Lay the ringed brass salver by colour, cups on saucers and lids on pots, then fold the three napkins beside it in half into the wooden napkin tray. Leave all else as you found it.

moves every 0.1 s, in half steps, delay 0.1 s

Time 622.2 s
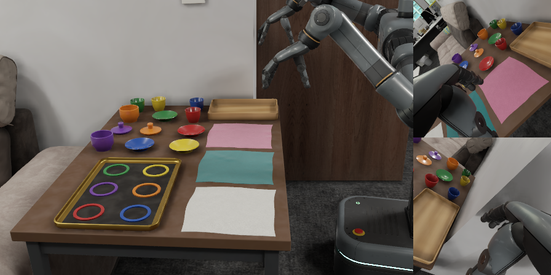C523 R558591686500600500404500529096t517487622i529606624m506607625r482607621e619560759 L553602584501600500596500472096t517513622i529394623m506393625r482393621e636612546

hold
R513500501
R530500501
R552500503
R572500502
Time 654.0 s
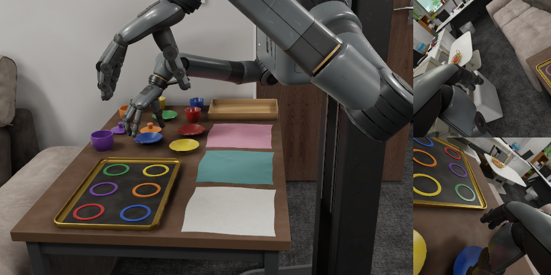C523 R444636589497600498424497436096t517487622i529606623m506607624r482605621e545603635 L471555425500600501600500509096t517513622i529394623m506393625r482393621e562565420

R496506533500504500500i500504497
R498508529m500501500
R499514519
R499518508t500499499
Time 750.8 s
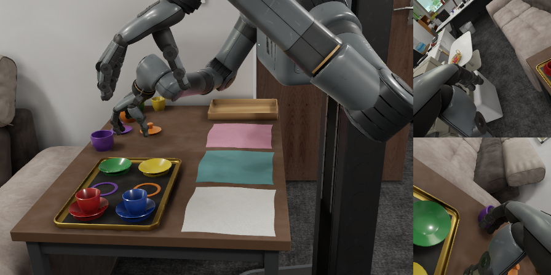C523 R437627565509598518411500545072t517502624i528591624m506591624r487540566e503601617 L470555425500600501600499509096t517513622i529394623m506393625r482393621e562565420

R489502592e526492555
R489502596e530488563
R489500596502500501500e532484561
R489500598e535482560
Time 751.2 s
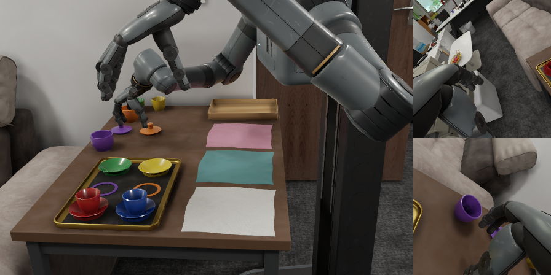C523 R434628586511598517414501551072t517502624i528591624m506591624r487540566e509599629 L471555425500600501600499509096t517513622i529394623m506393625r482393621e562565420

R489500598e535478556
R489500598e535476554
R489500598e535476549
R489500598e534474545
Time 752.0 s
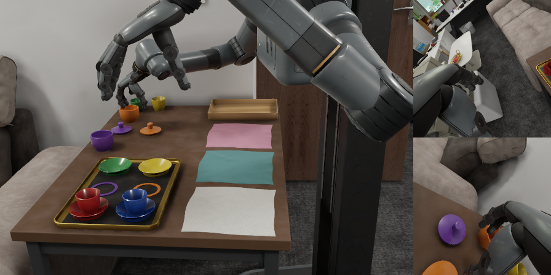C523 R429628629511598517414501552072t517502624i528591624m506591624r487540566e523588651 L471555425500600501600500509096t517513622i529394623m506393625r482393621e562565420

R489500596
R489500596e518472526
R489500596e514472525
R489500598e512474519
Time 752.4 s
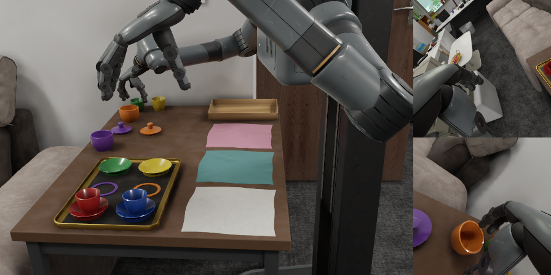C523 R426628650510598517414500551072t517502624i528591624m506591624r487540566e528583657 L471555425500600501600500509096t517513622i529394623m506393625r482393621e562565420

R489502598
R491502593
R493502581
R494506562
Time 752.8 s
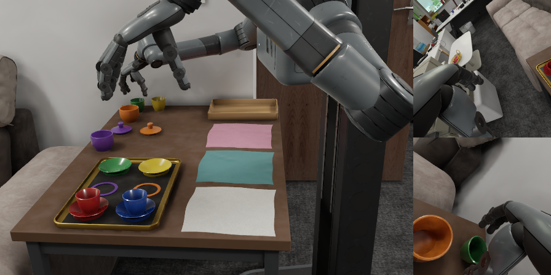C523 R424629671511598517414500552072t517502624i528591624m506591624r487540566e530578660 L471555425500600501600500509096t517513622i529394623m506393625r482393621e562565420

R495518535
R498524512
R499516502
hold
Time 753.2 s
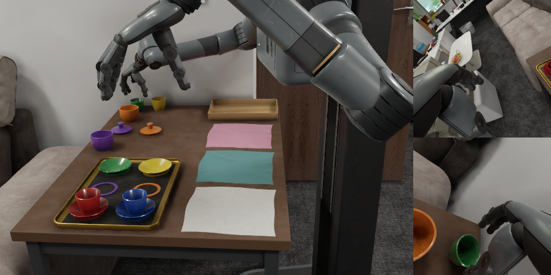C523 R423633678511598517414500552072t517502624i528591624m506591624r487540566e529578660 L471555425500600501600499509096t517513622i529394623m506393625r482393621e562565420

hold
R502506501
R502514501
R502524501
R502528501
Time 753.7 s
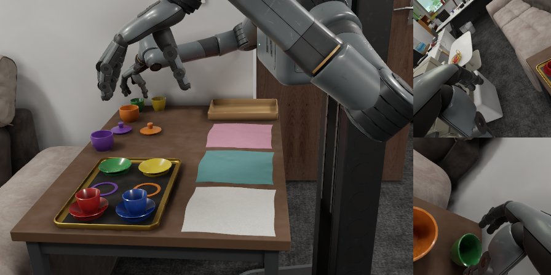C523 R423634678510598518414500552072t517502624i528591624m506591624r487540566e529579660 L471555425500600501600500509096t517513622i529394623m506393625r482393621e562565420

R500526500
R500520500
R502516501
R503514499
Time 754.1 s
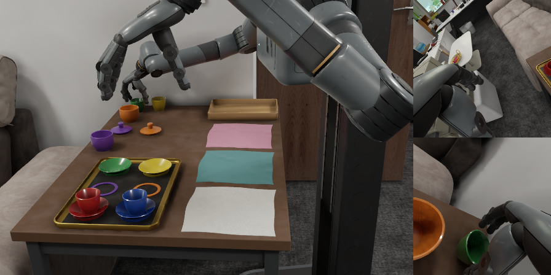C523 R423640678511598518414500552072t517502624i528591624m506591624r487540566e529581658 L471555425500600501600499509096t517513622i529394623m506393625r482393621e562565420

hold
R500502500
hold
hold
Rt500503500i500496500m500497500
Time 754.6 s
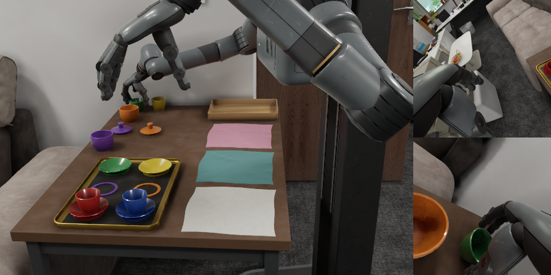C523 R423642678510598518414500551072t517502624i528591624m506591624r487540566e529581658 L471555425500600501600499509096t517513622i529394623m506393625r482393621e562565420

Rt500509500i499490500m500492500
Rt500512500i499487500m500488500
Rt500512500i499487500m500488500
Rt500511500i499489500m500488500
Rt500499500i500500501m500501500
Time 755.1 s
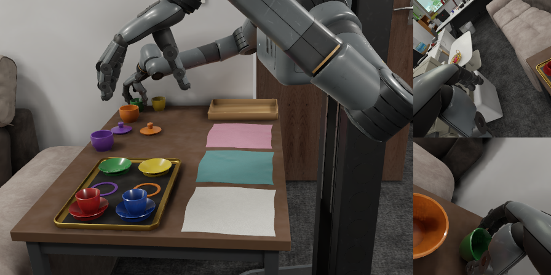C523 R423642678510598518414500551051t517512624i526579624m506580625r487540566e529581658 L471555425500600501600499509096t517513622i529394623m506393625r482393621e562565420

Rt500504500i500499500m500501500r500500499
Rt501509499i500498499m500500499r500500497
Rt501511499i500496499m500497499
Rt501511499i499493499m500494499r500500497
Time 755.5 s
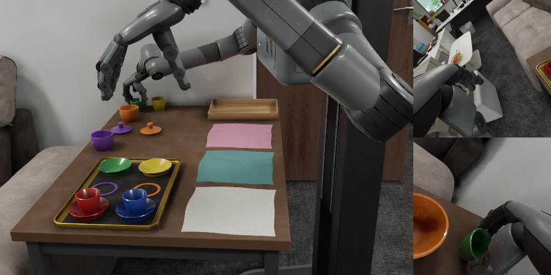C523 R423642678510598518414500551050t517512624i526579625m506579625r487540565e529581658 L471555425500600501600500509096t517513622i529394623m506393625r482393621e562565420

Ri499492499r500500497
hold
Rt501511499r500500497
R500498500r500500497
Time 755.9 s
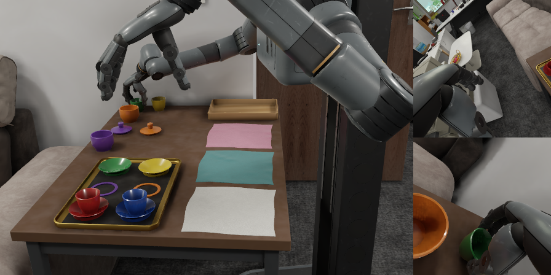C523 R423642678510598518414500551048t517513624i526578624m506578624r487540561e529581658 L471555425500600501600499509096t517513622i529394623m506393625r482393621e562565420

R500494500
R500488500r500501498
R500478500
R500466500
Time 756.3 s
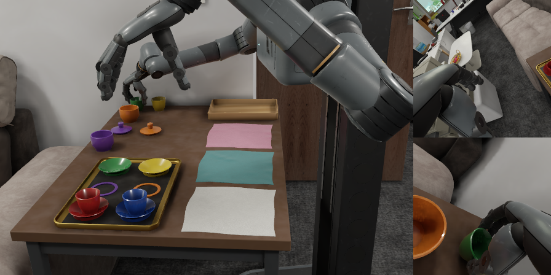C523 R423640678510598518414500552048t517513624i526578624m506578624r487541558e529581658 L470555425500600501600499509096t517513622i529394623m506393625r482393621e562565420

R501444496r500501499e502474518
R501428492
R502436473501498498500
R501454451501494498500r500501499
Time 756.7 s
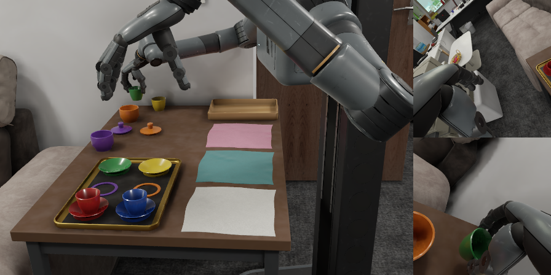C523 R423627676510598518414500551048t517513624i526578624m506578624r487542557e530576661 L471555425500600501600499509096t517513622i529394623m506393625r482393621e562565420

R501476430500490500500
R502492415500488500500
R503500407500486500500
R501500406498486499500
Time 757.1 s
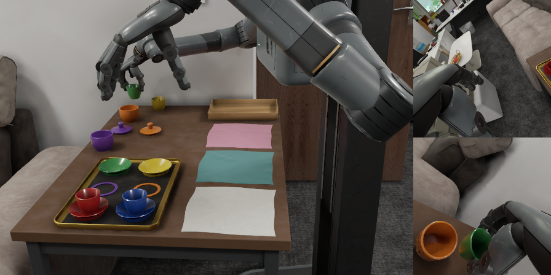C523 R424623660509598519410500545048t517513624i526578624m506578624r486543557e530576661 L471555425500600501600499509096t517513622i529394623m506393625r482393621e562565420

R503502407499488497500e486510491
R504500405501488498500
R503500407500486500500
R503502407498486499500
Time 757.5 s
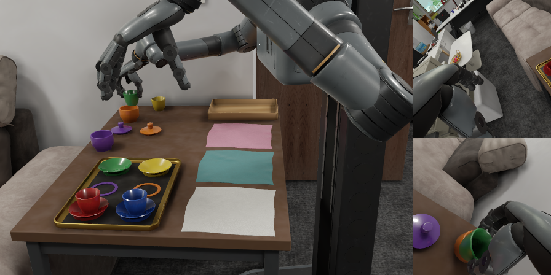C523 R425623639508598520406500535048t517513624i526578624m506578624r486543556e527579659 L471555425500600501600499509096t517513622i529394623m506393625r482393621e562565420

R503500407498488499500
R501500406500488500500
R502500409500486500500
R503500407498486499500e469516475
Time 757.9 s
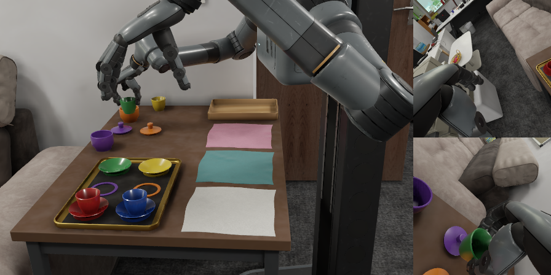C523 R425623619506598521403500526048t517513624i526578624m506578624r486543557e522584654 L471555425500600501600499509096t517513622i529394623m506393625r482393621e562565420

R503502407498488499500e464516471
R501502406500488500500
R501502406500486500500
R501502406498484499500
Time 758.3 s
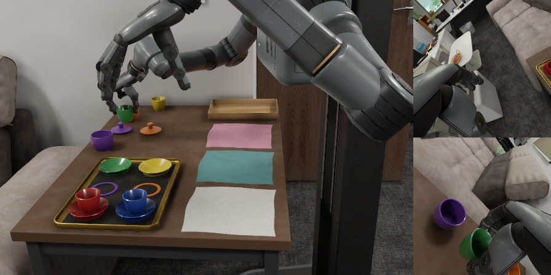C523 R426623598504598521401500516048t517513624i526578624m506578624r486543556e515588647 L471555425500600501600499509096t517513622i529394623m506393625r482393621e562565420

R499502408498484499500
R499502408500486500500
R498504409500486500500
R497504407498484499500e461506455
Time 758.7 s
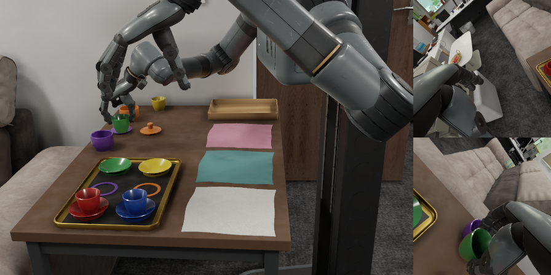C523 R426624578502598521400501505048t517513624i526578624m506578625r486543556e507592637 L471555425500600500600499509096t517513622i529394623m506393625r482393621e562565420

R499502408498484499500
R499502408499484502500
R499504408499484502500
R499506412498484499500
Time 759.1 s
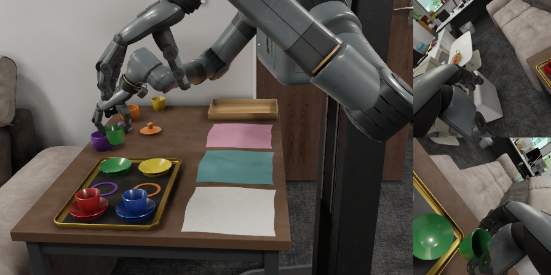C523 R425625557499598521400500493048t517513624i526578624m506578624r486543556e498594626 L471555425500600501600499509096t517513622i529394623m506393625r482393621e562565420

R499518435498488499500
R499530463500494500500
R499536485
R500534496
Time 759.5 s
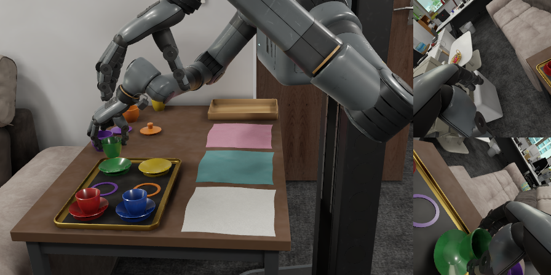C523 R425630545498598521401501486048t517513624i526578624m506578625r486543556e495595617 L471555425500600501600499509096t517513622i529394623m506393625r482393621e562565420

R502522501
hold
hold
hold
R499502502
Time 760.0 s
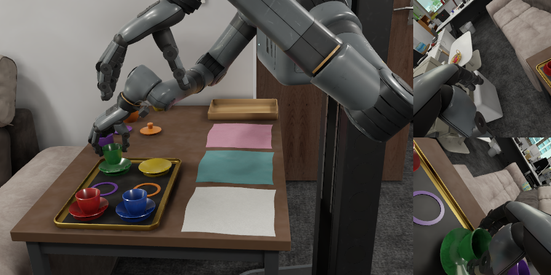C523 R425634545498598521401501486048t517513624i526578624m506578624r486543556e496596616 L471555425500600501600499509096t517513622i529394623m506393625r482393621e562565420

R499506502
R500510500e498498506
R500510500
R500508500
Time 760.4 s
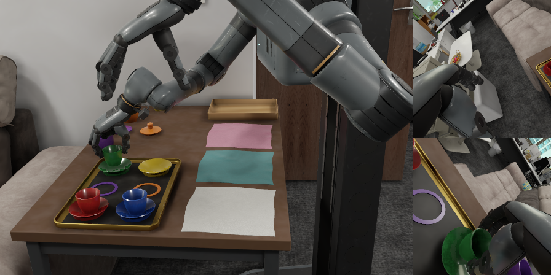C523 R425635545498598521401501486048t517513624i526578624m506578624r486543556e496596617 L471555425500600501600499509096t517513622i529394623m506393625r482393621e562565420

R502508501499498502500
R502510501
R501510503
R500510500
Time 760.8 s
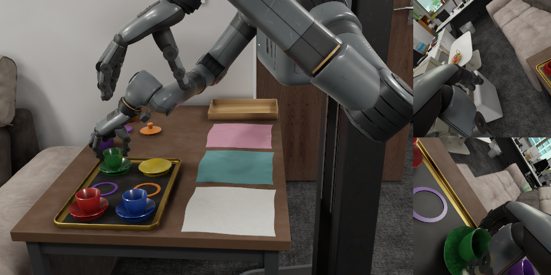C523 R425637545497598520401500485048t517513624i526578624m506578624r486543556e496596617 L471555425500600501600499509096t517513622i529394623m506393625r482393621e562565420

R500510500
R500510500
R500508500
R502498501
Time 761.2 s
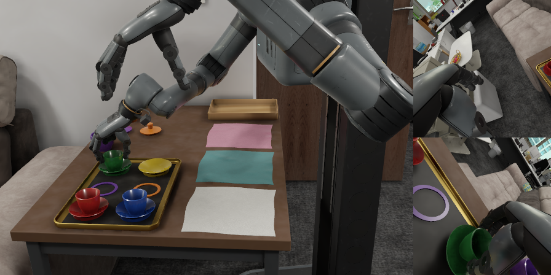C523 R425639545496598520401500485048t517513624i526578624m506577624r486543556e497596617 L471555425500600501600500509096t517513622i529394623m506393625r482393621e562565420

hold
hold
hold
R500500500
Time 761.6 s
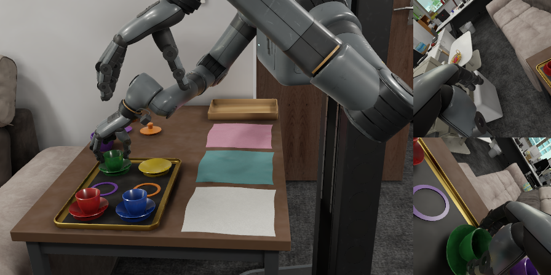C523 R425639545497598520401500485048t517513624i526578624m506578624r486543556e497597617 L470555425501600501600499509096t517513622i529394623m506393625r482393621e562565420

hold
Rt501508500i500495500m500497500
Rt500502500i500499500m500499500
Rt500499500i500501500m500501500
Rt500499500i500501500m500502500
Rt500498500i500502500m500502500
Rt500498500i500503500m500503500
Rt500494500i501507500m500507500r500499502
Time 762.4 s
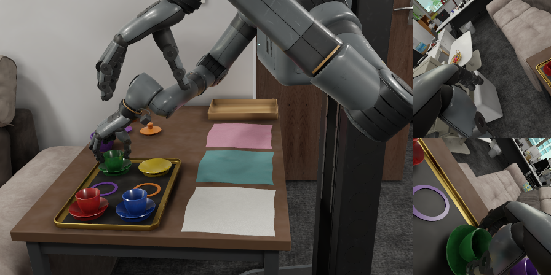C523 R425639545497598520401500485053t517511624i527580625m506580625r486543556e497597617 L471555425500600501600499509096t517513622i529394623m506393625r482393621e562565420

Rt500491500i501510500m500511500r500499505
Rt500493500r500499505
Rr500499505
Ri500502500r500499505
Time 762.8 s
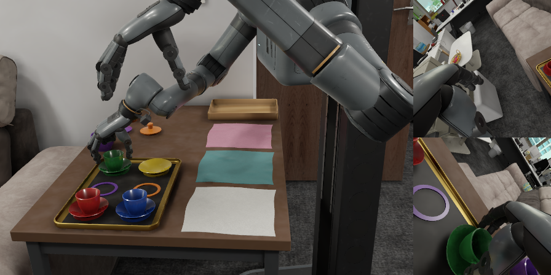C523 R425639545497598520401500485070t516503624i527590625m506590625r487542561e497597617 L471555425500600501600499509096t517513622i529394623m506393625r482393621e562565420

Rr500499505
hold
hold
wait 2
R500496500
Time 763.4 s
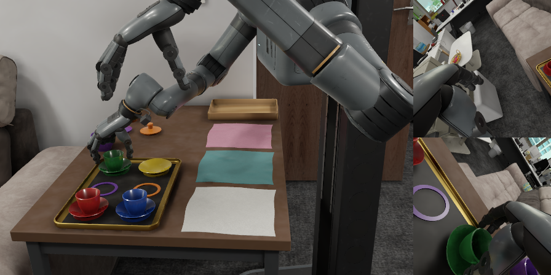C523 R425639545497598520401500485072t516502624i528591625m506591625r487540567e497597617 L471555425500600501600499509096t517513622i529394623m506393625r482393621e562565420

R500486500
R500470504
R504452517500504500500
R509444533502512501500
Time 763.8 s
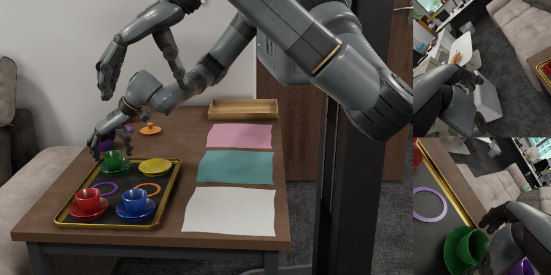C523 R425636545497598520401500485072t516502624i528591625m506591625r487540567e496596617 L471555425500600501600499509096t517513622i529394623m506393625r482393621e562565420

R515464561503522499500
R521488587503530499500
R523500598503534499500e537502548
R525500599503534499500e537500548
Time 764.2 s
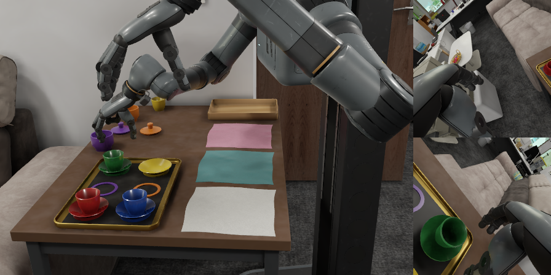C523 R428628558500598521400500500072t516502624i528591625m506591625r487540567e500596623 L471555425500600501600499509096t517513622i529394623m506393625r482393621e562565420

R523500598503532499500e539500543
R522502600504532500500e542500542
R522500600504532500500e542496542
R521500598503526499500e543492544
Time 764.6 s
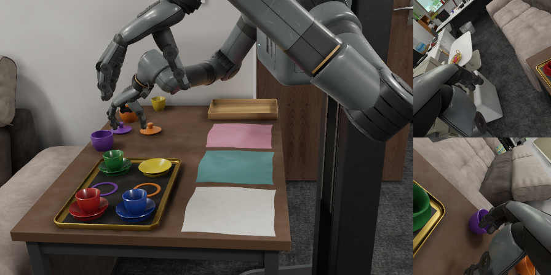C523 R433628580506597522403500525072t516502624i528591625m506591625r487540567e509596634 L471555425500600501600499509096t517513622i529394623m506393625r482393621e562565420

R516500600503514499500e549482553
R511502600e553474558
R511502602e556466560
R511502600e556462555
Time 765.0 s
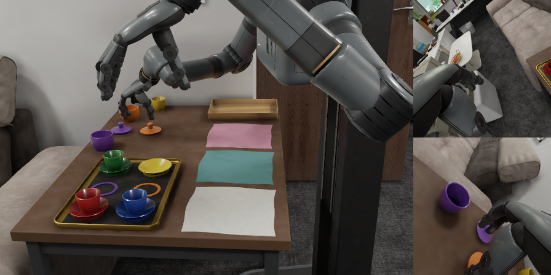C523 R437628602509597523407500536072t516502624i528591625m506591625r487540567e520593645 L470555425500600501600500509096t517513622i529394623m506393625r482393621e562565420

R509500600502498501500
R509500602
R509500600
R509500600502498501500
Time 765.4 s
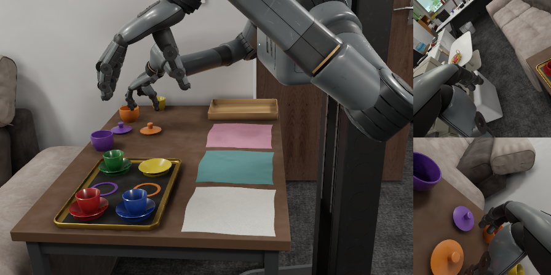C523 R439628624509597523406500535072t516502624i528591625m506591625r487540567e532584656 L471555425500600501600499509096t517513622i529394623m506393625r482393621e562565420

R510500598e546456530
R509502600e543456527
R511502602
R511500602
